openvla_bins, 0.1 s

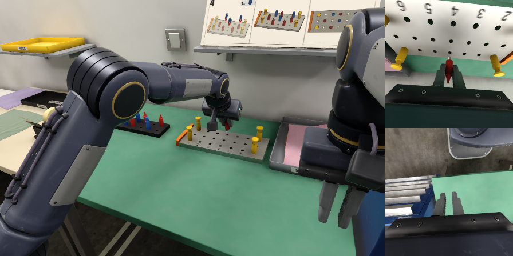R 196 120 329, 6 87 50, -90 -16 40, 13. L 118 -18 798, 30 44 85, -90 -16 40, 14. Base. Camera 451, -7 -87 -49

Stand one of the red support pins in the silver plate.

128 128 128 128 128 128 31 129 130 129 128 128 128 0 128 128 128
